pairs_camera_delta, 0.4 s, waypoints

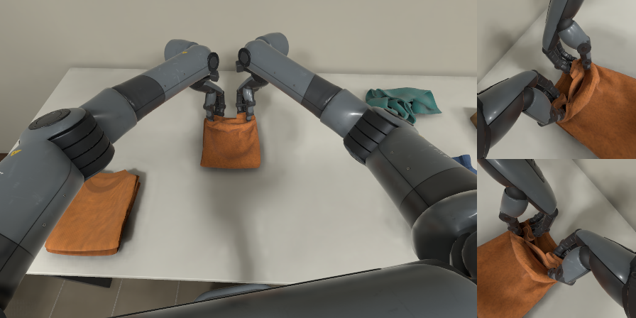R 24 -141 758, -2 92 39, -40 -36 84, 18, tips 17 30 124, 25 64 125, 6 64 124, -14 65 121. L -77 -133 754, 0 87 50, -44 45 -78, 18, tips 17 -29 124, 25 -64 124, 6 -64 124, -14 -64 121. Base. Head -9 56. Camera 1401, 0 -56 -83

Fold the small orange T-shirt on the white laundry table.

R: position x=+0 y=-13 z=+9 rotation rx=+8.0 ry=+0.0 rz=+0.0 grip=+6 thumb thumb_x=+0 thumb_y=-3 thumb_z=+0 index index_x=+0 index_y=+3 index_z=+0 middle middle_x=+0 middle_y=+3 middle_z=+0 ring ring_x=+0 ring_y=+2 ring_z=+0 | L: position x=-1 y=-14 z=+9 rotation rx=+6.8 ry=-0.1 rz=-0.5 grip=+6 thumb thumb_x=+0 thumb_y=+3 thumb_z=+0 index index_x=+0 index_y=-4 index_z=+0 middle middle_x=+0 middle_y=-3 middle_z=+0 ring ring_x=+0 ring_y=-3 ring_z=+0 | base forward=+0 left=+0 turn_left=+0.0 | head pan=+0.0 tilt=-0.1
